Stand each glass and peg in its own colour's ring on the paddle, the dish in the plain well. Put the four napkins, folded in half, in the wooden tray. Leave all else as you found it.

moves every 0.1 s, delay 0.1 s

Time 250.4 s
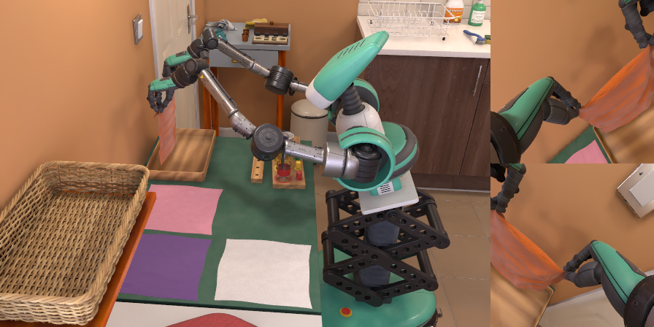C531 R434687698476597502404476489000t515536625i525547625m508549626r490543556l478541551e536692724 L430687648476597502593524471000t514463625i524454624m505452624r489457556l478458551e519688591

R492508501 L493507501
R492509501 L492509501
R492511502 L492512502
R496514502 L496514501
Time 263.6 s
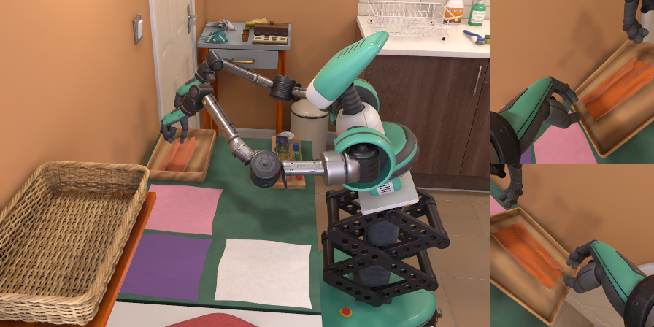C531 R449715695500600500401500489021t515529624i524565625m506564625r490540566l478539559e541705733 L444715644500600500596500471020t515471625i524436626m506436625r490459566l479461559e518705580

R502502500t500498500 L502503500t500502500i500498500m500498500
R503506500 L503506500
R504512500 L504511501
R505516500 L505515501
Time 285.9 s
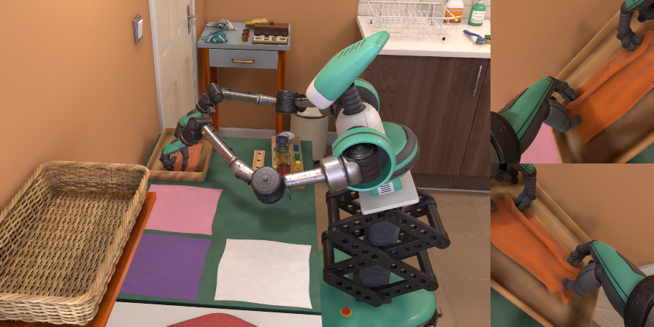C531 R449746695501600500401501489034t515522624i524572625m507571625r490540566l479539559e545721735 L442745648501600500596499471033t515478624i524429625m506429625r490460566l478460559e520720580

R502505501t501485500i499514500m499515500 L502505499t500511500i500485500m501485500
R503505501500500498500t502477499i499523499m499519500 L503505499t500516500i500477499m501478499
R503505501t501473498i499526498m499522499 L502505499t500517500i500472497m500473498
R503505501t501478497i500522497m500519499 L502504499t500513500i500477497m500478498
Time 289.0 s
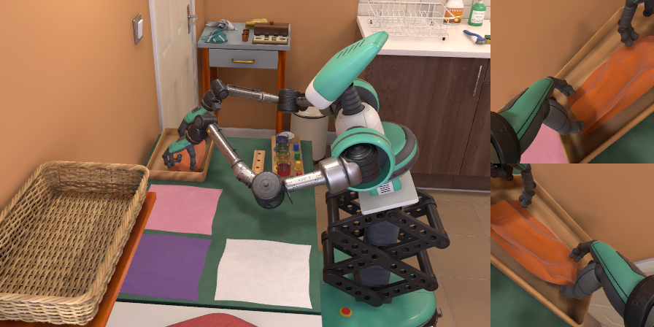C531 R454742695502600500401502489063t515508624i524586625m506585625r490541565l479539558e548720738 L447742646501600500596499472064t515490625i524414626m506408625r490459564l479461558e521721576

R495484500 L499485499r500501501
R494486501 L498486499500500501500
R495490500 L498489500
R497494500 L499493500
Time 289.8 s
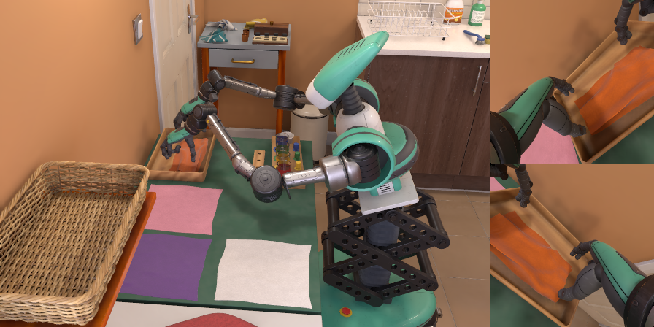C531 R452734696502600500401502490078t515500624i524593625m506593625r490541566l478539559e545716736 L446733646500600500596500472078t515500625i524407626m506407625r490460566l479461559e520717577

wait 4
R501499500 L501499500
R501493500500500501500e501498498 L501493500e502497503
R501484500e502493493 L501484500e506492507
R502475499500500501500e503486488 L502475500500500501500e510484511
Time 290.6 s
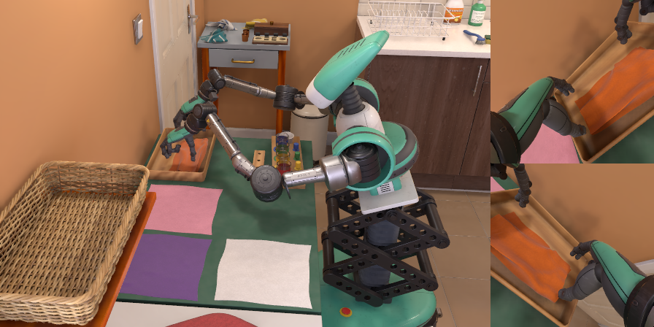C531 R452731696501600500401501490078t515500624i524593625m506593625r490541566l478539559e545716735 L446731646500600500596500472078t515500625i524407626m506407625r490460566l479461559e520716578

R502471499e504480486 L502471499e512479512
R502471500e504477486 L501471500500500501500e511476511
R501477500e505478489 L500478500e511477509
R499481500e505479489 L500481500e510477508
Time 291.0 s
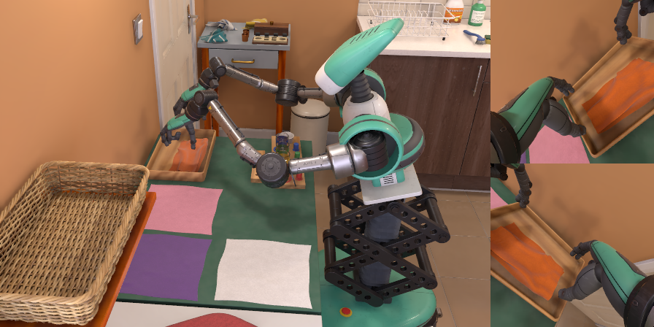C531 R452719696501600500401501490078t515500624i524593625m506593625r490541566l478539559e546708730 L447719646499600500596501472078t515500625i524407626m506407625r490460566l479461559e524708583

R499481500e505479490 L500481500e510477508
R500481500e505479490 L500481499e510477508
R500481500e505479490 L500482500e510477509
R500483500e505479489 L500482500500500500500e510476509
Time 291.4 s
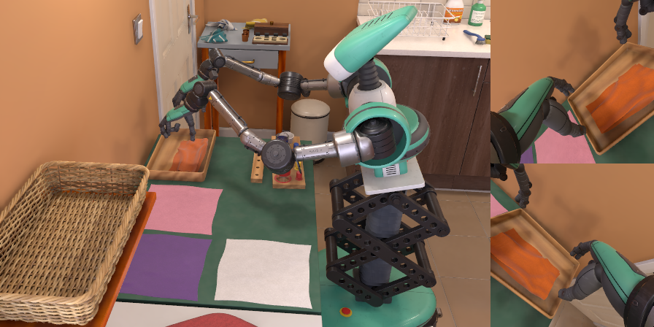C531 R452711696501600500401501490078t515500624i524593625m506593625r490541566l478539559e548699726 L447711645499600500596501472078t515500625i524407626m506407625r490460566l479461559e528698586

R500485500e505480488 L500485501500500499500e510477510
R499489500e505482488 L499489500e511479510
R499496500500500499500e503490490 L500497500e508489509
R500502500e501499494 L500501500e504498505
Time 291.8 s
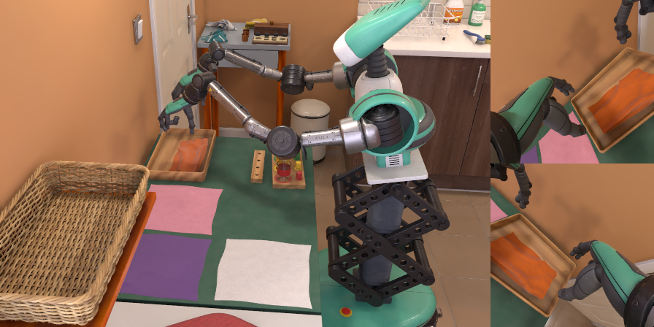C531 R452705696501600500401501490078t515500624i524593625m506593625r490541566l478539559e550690721 L447705646500600500596500472078t515500625i524407626m506407625r490460566l479461559e532688590

L499504500
L498499500500500500500
hold
hold
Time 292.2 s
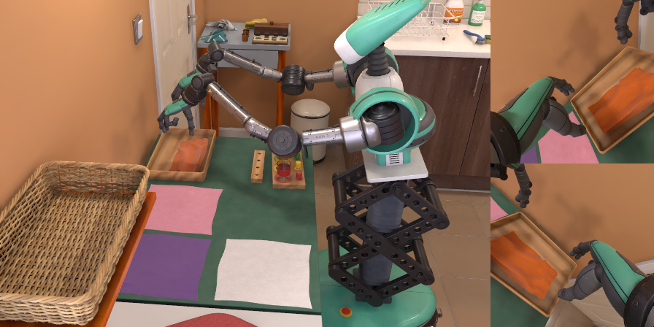C531 R451707696502600500401502490078t515500624i524593625m506593625r490541566l478539559e550690719 L446706646501600500596499472078t515500625i524407626m506407625r490460566l479461559e533688591

B500506500
B502519501
B503532501
B503535501
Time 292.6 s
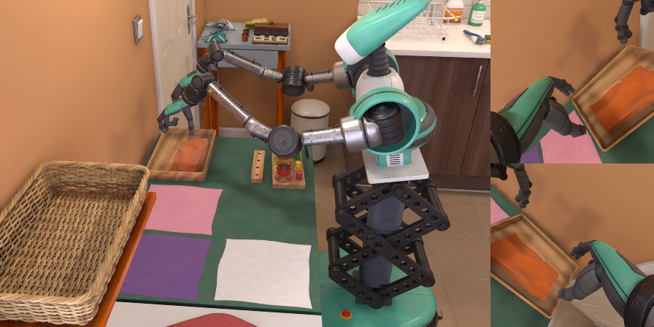C531 R451706692502600499401501490078t515500624i524593625m506593625r490541566l478539559e549690716 L446706642500600499596500472078t515500625i524407626m506407625r490460566l479461559e533687588

B502527501
L502498502
hold
hold
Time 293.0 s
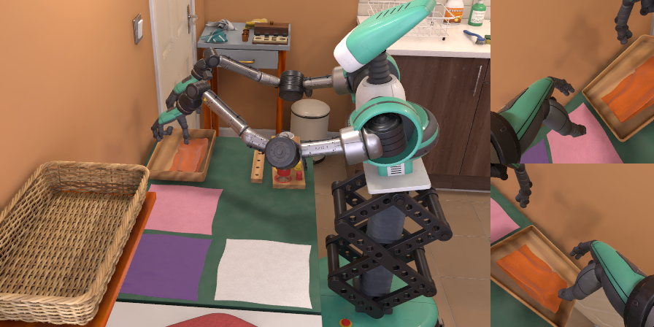C531 R449706680502600501401502489078t515500624i524593625m506593625r490541566l478539559e547690705 L444706630501600501596500472078t515500625i524407626m506407625r490460566l479461559e531687577

hold
hold
hold
hold
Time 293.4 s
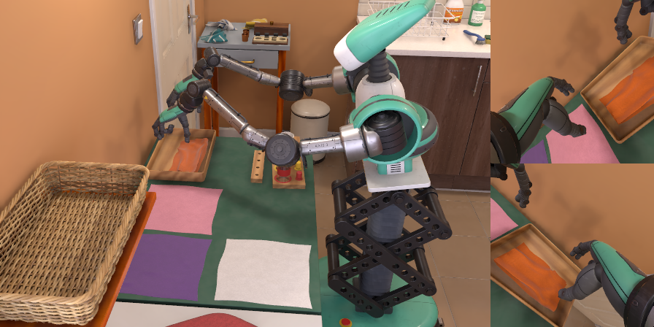C531 R449706681502600500401502489078t515500624i524593625m506593625r490541566l478539559e547690705 L444706631500600500596500472078t515500625i524407626m506407625r490460566l479461559e531688578

hold
hold
hold
R500500494t500502500i500499500m500499500 L501500494i500499500m500501500
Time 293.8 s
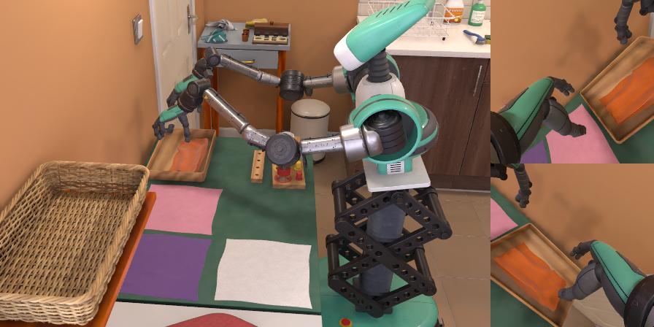C531 R449706682502600500401502489078t515500624i524593625m506593625r490541566l478539559e547690705 L444706632500600500596500472078t515500625i524407626m506407625r490460566l479461559e531688578

R501500490t500508500i500494500m500493500 L501500489t500494500i500505500m500507500
R502501484t500513500i500488500m500488500 L501501483t500489500i500510500m500512500
R502501479t500513500i500488500m500488500 L502501479t500489500m500512500
R502501473t500512500i500489500m500488500 L503501472t500489500i500510500m500512500
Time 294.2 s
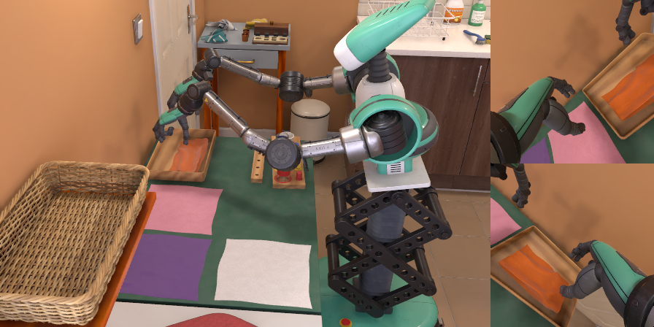C531 R449707677502600500401502489060t515509624i524585626m506585625r490541566l478539559e547690704 L444706627500600500596500472063t515493625i524414626m506415625r490460566l479461559e531689575

R502501468t500510500i500489500m500489500 L503502467t500490500i500510500m500511500
R503501464t500501500i500499500m500499500 L503502463t500490500i500511500m500505500
R503502463t501505499i500496499m500497499r500500498l501500499 L503502462t500497500i500506500m500504500
R503502463500500501500t500501500i500497500m500497500r500500501l501500500 L503502462t500497500i500504500m500502500
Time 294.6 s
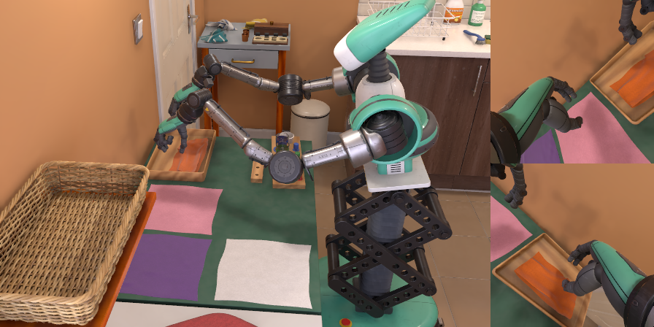C531 R450707663502600500401502489042t515518624i524576626m506575625r490541566l478539559e545691699 L445707613500600500596500472039t515481625i524426626m506426625r490460566l479461559e533694565

R503502463t500503500 L503502462t500500499i500502500m500501500
R503502463i500499500m500499500r500500501l500500501 L503502462t501494499i500504499m500503499r500500499l500500499
R503502463t500507499i500497499m500497499r500500498l500500499 L503502461t500499500i500501500m500501500r500500501l500500501
R503502463t500499500i500499500m500499500r500499500l500500501 L503503461500501500500t500496500i500502500m500502500r499500500l501500500
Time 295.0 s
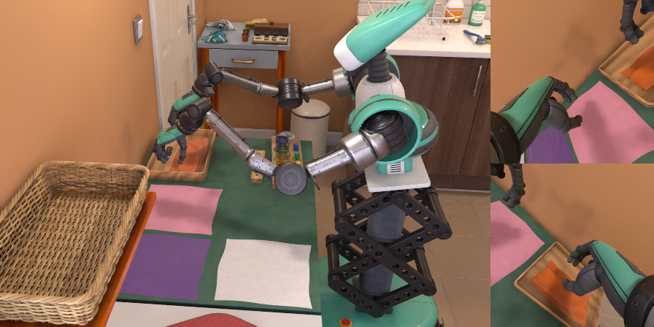C531 R451708648501600500401501489036t515521624i524572625m506572625r490541566l479539559e543692691 L447708597500600500596500472033t515478624i524430625m506429625r490460565l479461559e535698555

R503503463t500503500i500497500m500497500r500500499l500500499 L503503462t500501500i500498500m500499500r500500501l500500501
R503505463t500498501i500501501m500501501r500500501l500500501 L503505462m500499500
R503509464i500501500 L503508463t500501500
R502512467500500501500e499498485 L503512466
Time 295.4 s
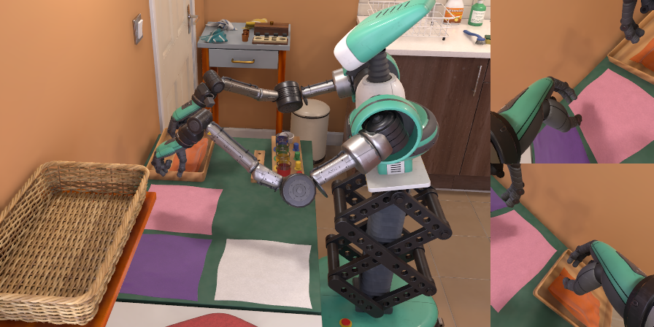C531 R453710632501600500401501489032t515523624i524570625m506570625r490540565l479539559e542691682 L448710581500600500596500471034t515478624i524429625m506429625r490460566l478461560e539701546

R502515471e498495491 L502515469
R502516477e498494495 L502516475
R501514482e498494495 L501514481
R501511487e499496496 L501512486
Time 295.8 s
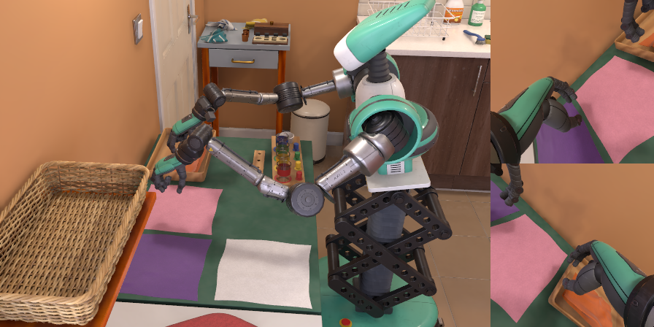C531 R454717621500600500401500489034t515522625i524571625m506571626r490540566l479539560e541689677 L449717569500600500596500471034t515478624i524429625m506429625r490460566l478461560e544703539

R501507490e499497497 L501508490
R501504495 L501505495
hold
L500499500
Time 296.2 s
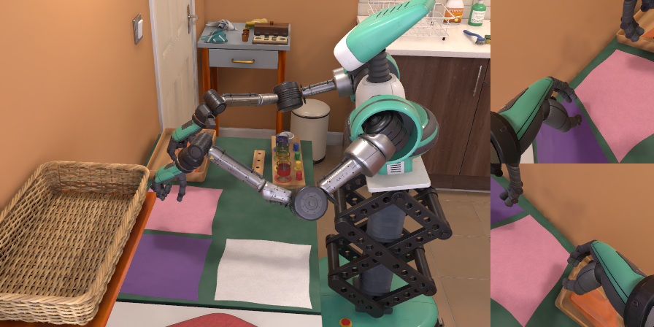C531 R454720617500600500401500489034t515522625i524571625m506571626r490540566l479539560e541688676 L449720565500600500596500471034t515478624i524429625m506429625r490460566l478461560e546705537

hold
hold
R500504500 L500504500
R500510500e500500503 L500509500
R500517501e500501506 L499517501
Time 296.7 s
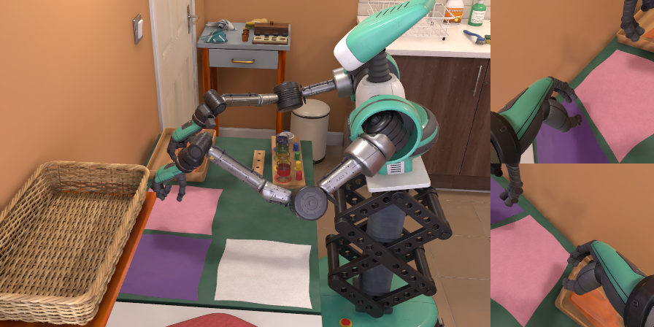C531 R454720618500600500401500489034t515522625i524571625m506571626r490540566l479539560e541688676 L449720565500600500596500471034t515478624i524428625m506429625r490460566l478461560e546705537

R500522502e501504505 L499522501
R501526502 L499526501
R501525502 L499525501
R500525503 L499525501
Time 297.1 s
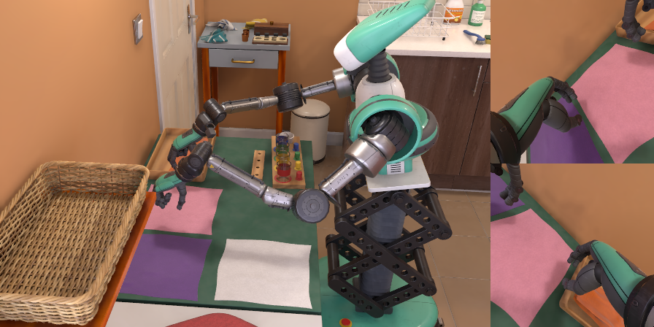C531 R454729618500600500401500489034t515522625i524571625m506571626r490540566l479539560e542690677 L448729565500600500596500471034t515478624i524428625m506429625r490460566l478461560e548708537

R500526503 L499525501
R500526502 L499525501
R501524501 L499524501
R500519501 L499519500
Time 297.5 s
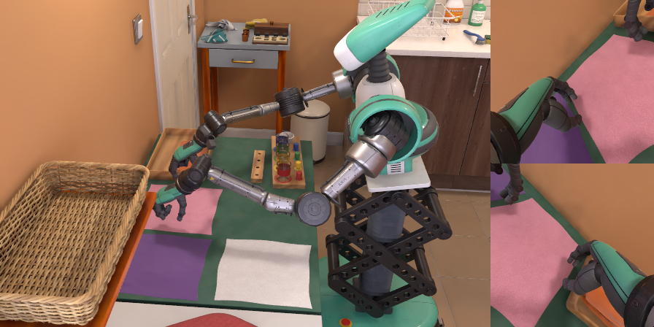C531 R454740619500600500401500489034t515522625i524571625m506571626r490540566l479539560e543695677 L448739566500600500596500471034t515478624i524428625m506429625r490460566l478461560e550711539

R500514502 L500513500
R500506501500500500500 L500506500
hold
hold
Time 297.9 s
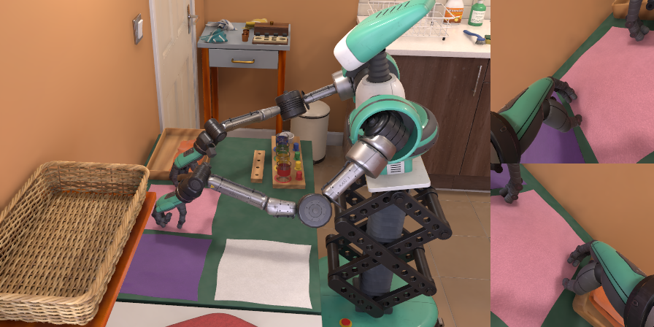C531 R454746620500600500401500489034t515522625i524571625m506571626r490540566l479539560e544697677 L448746566500600500596500471034t515478624i524428625m506429625r490460566l478461560e551713539

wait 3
R501501500 L501501501
R501502500 L501502500
R500503500 L500503500
R500504500 L500503500
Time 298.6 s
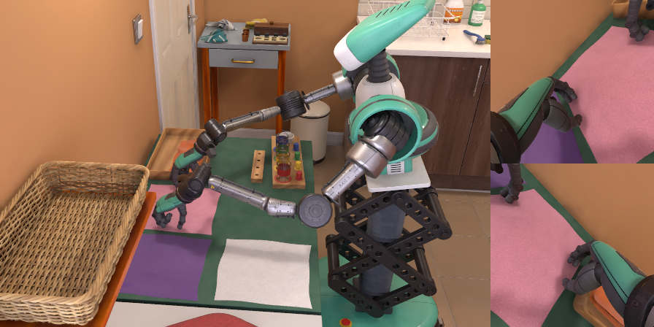C531 R454747619500600500401500489034t515522625i524571625m506571626r490540566l479539560e544697677 L448746566500600500596500471034t515478624i524428625m506429625r490460566l478461560e551713539

R500504500 L500503501
R501504500 L501503500
L500504500
hold
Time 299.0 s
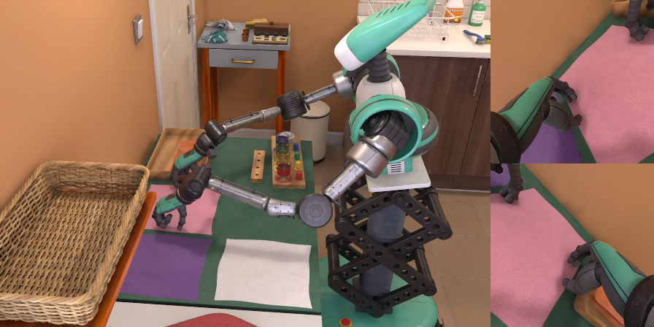C531 R454747619500600500401500489034t515522625i524571625m506571625r490540566l479539560e544697676 L448747566500600500596500471034t515477624i524428625m506428625r490460566l478461560e551713539

Lt500500501i500501500
R500505500
hold
Rm501500500
Lt501501500
Rt500499500
hold
R500504500500500499500 L500504500500500499500
L500505500
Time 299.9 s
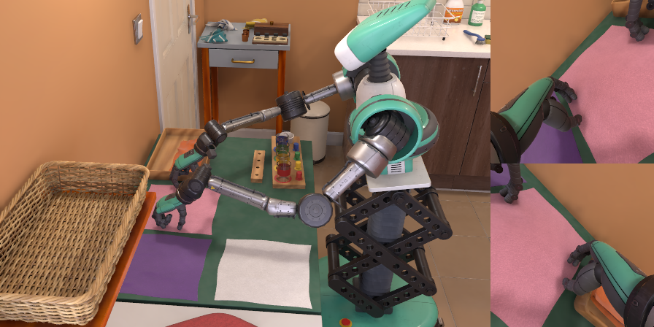C531 R454747620500600500401500489034t515522624i524571625m507571625r490540566l479539560e544697676 L448747566500600500596500471033t515477624i524429625m506428625r490460566l478461560e551713540

R500505499 L500505500499500499500
Li500499500
hold
hold
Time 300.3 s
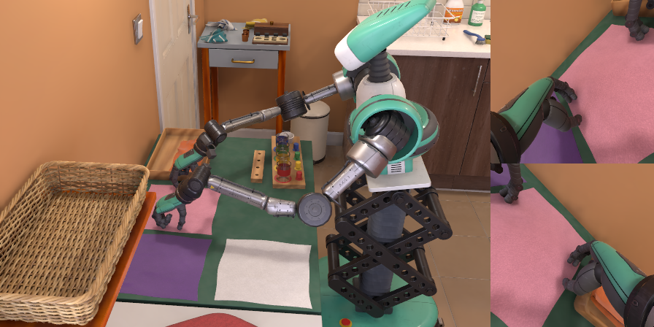C531 R454747619501600500401501489034t515522624i523571625m506571625r490540566l479539560e544697676 L448747566501600499596499471033t515478624i524429625m506429625r490460566l478461560e550713540

Rm499500500
hold
Lm500500501
Lt502501500
Rt500502500i500498500m500498500 Lt501498500i500502500m500502500
R500505500501500499500t500505500i500496500m500496500 Lt500495500i500504500m500505500
hold
Ri500495500m500496500 Lt500494500i500505500m500505500
Rt500506500m500496500 Lt501493500i500504500m500505500
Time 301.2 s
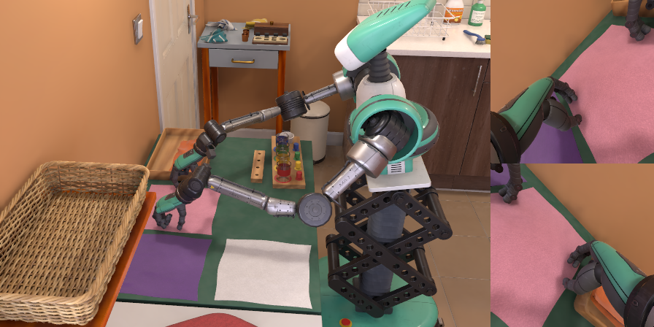C531 R454747619501600501401501489031t515523625i523570626m506568625r490540566l479539560e544697675 L448747566501600499596499471030t514477625i524433625m506431625r490460566l478461560e550713540

Rt500506500i500499500m500496501 Lt501498499i500504500m500505499
Rt500506500m500496501 Li500505500m500506500
Rt500507499m500495500 Lm500505500
Rt501505499m500494499 Li500505500m500505500
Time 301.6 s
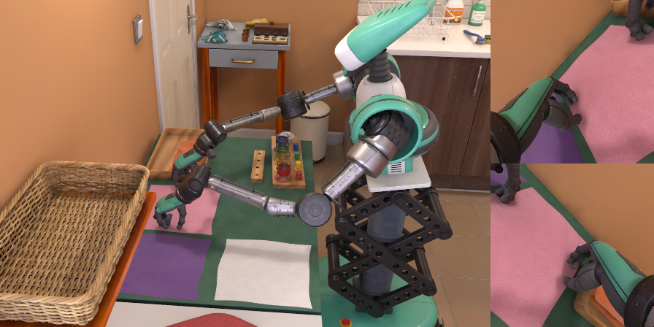C531 R454747619501600501401501489026t514526625i523570626m506565626r490540566l479539560e544697675 L448747566501600499596499471023t515475624i524437625m506436625r490460566l478461560e550713540

Rt501507498i500496499m500497498l500500499 Lt500501500i500505500m500505500
R501505500t501510498i500494499m500495498r500500498l500500498 L501505499500500499500i500506500m500505500
Rt501511497i500494499m500496498r500500497l501500497 Li500501500m500505500
Li500500499m500505500
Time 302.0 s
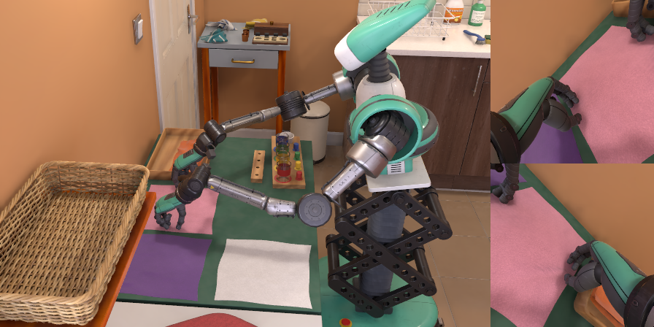C531 R454747619501600501401501489015t515534623i524569625m506560624r490540565l479539558e544697675 L447747566500600500596500471020t515476624i524440626m506442626r490460566l478461560e550713540

Rt500504499i499494499m500498500r500500497l501501497 Lm500505500
Rr500500497 Lm500506500
R502505500i499494499l500500498 Lt500496500i500502500m500502499
Rt500502500i500493499m500499500r500500497l500500498 Lt501492499i499505499m500504498r500499498l501500498
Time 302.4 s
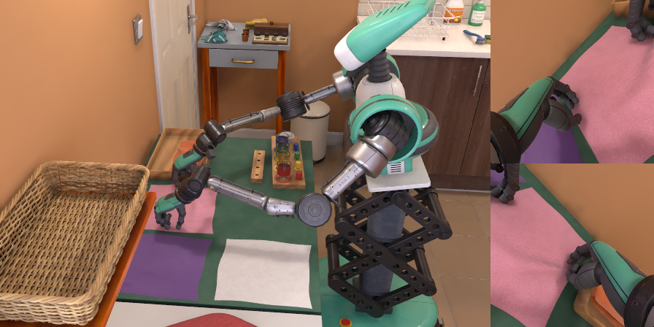C531 R453747619500600500401501490008t516540622i523568625m506558624r490540561l479540555e544697675 L447747566500600500596500471018t515476624i524439625m506446626r490460566l478461560e550713540

Rl500500498 Lt501489498i499507499m499505497r500500497l501500497
Rm500498500r500501497l500501498 Lt500497500i500501500m499500500r499500500l501500500
R502506500t500502499i499492498l500501498 L502506499t499498501m500498501l500500502
R502506500500499498500 Lt499499502r500500502
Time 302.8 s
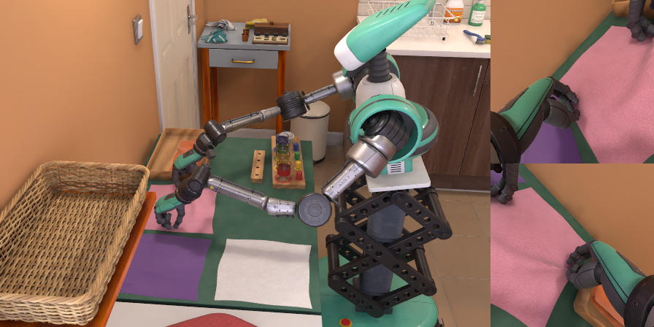C531 R453747620500600500401500490006t516541622i524567626m506556624r491541558l479540553e544697676 L447747566500600500596500471008t516468623i524440626m506448624r490460565l479461558e550713540

Rr499501499 Lt500497501
Ri499493499r499501499l500501499 Lt500495500
Lt500493499
Rr500501499
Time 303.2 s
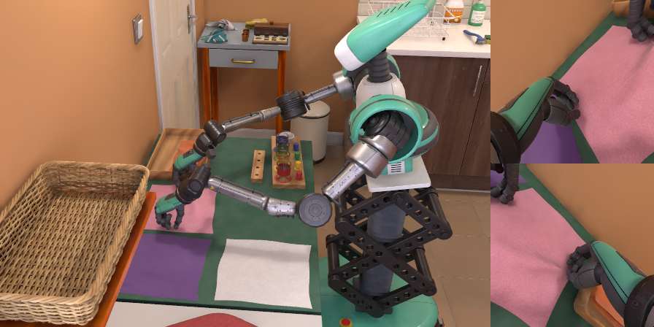C531 R453747619501600500401501489003t516543621i524566625m506556624r490542557l478541551e544697676 L447747566500600500596500471008t515466625i524439626m506447625r490460566l479461560e550713540

Rm500499499 Lt500494499
Rt500502500i499493498r500501499 Lt500496500
R502505500t501507498i499491498m500496499r500501500
Rm500496499 L502505500t500497501
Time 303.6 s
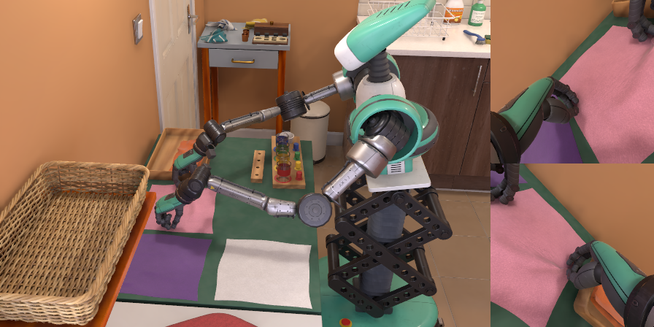C531 R453747619501600500401501489001t516544621i523565625m506555623r490543556l478542551e544697676 L447747566500600500596500471001t515459624i524440626m506447625r490460566l479461560e550713540

Rt500506498i499491498 Lt500496500
Rt500505498i499492498m500496498 Lt500496500
L501504499i500502499m500501499
Lt500494497i499506498m500504498r500500499l500500499
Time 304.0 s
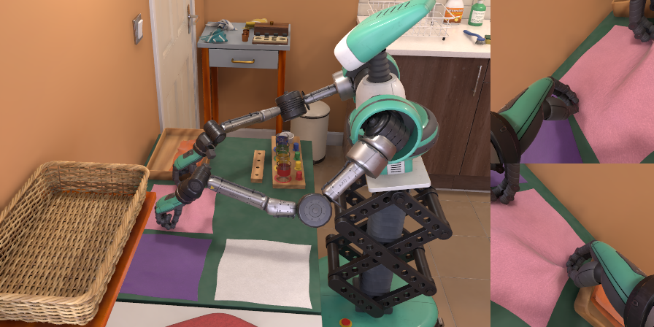C531 R454748619501600500401501489000t517548620i523560624m506552623r490543556l478542551e544697675 L447747566500600500596500471000t516456625i524439626m506446625r490460566l479461560e550713540

Ri499494498m500497499 Lt501488495i498509498m499507497r500500497l500500497
L501504500t501484492i498510497m499509496l501500497
Rt499503499 Lr500500497
Lt501487494r500500497l501499498
Lm500506497l500500498
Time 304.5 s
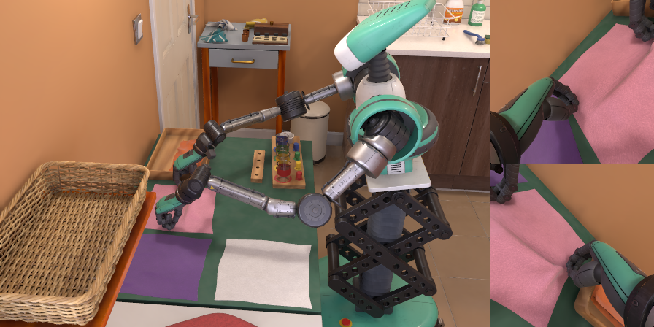C531 R454748619501600500401501489000t517549620i523558624m506552623r490543556l478542551e544697675 L447747566501600500596499471000t516453623i523445624m506449624r490460563l479461557e550713540

Rt499504499 Lr500500497l500500498
R501504501i500495499 Lr500500497l500500498
Rm499497499 Ll500499498
Lr500499497l500499498
Rt500504498i499494498m500496499 Ll500499498
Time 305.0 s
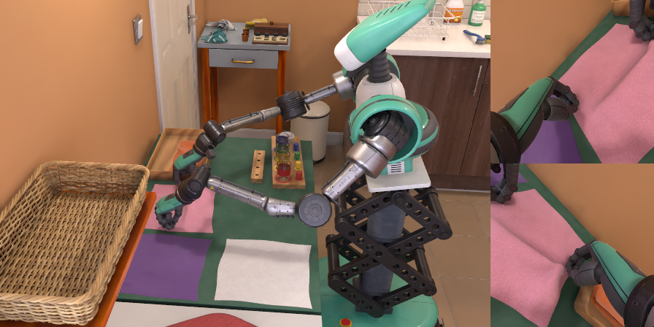C531 R454748619501600500401501489000t517549620i523558624m506552623r490543556l478542551e544697675 L447747566501600500596499471000t516453623i523445624m506449624r491460559l479460554e550713540

Ll500499498
Lr499499499
hold
R502502500 L501501500r499498499
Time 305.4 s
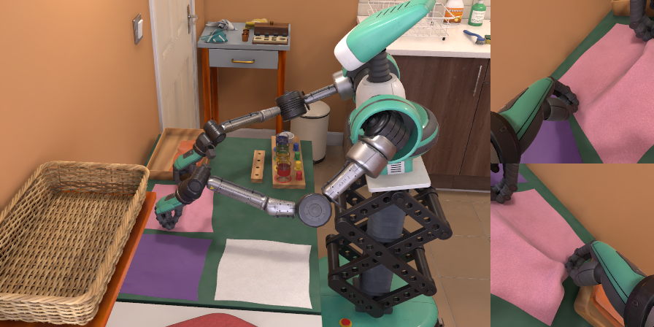C531 R454748619501600500401501489000t517549620i523557624m506550623r490543556l478542551e544697675 L447747566501600500596499471000t516453623i523445624m506449624r490459557l478458551e550713540

R502500500t499505498 L501499500
R501497500500501500500 L500496501
R501494500 L500493501
R501491499 L500491501i499505498
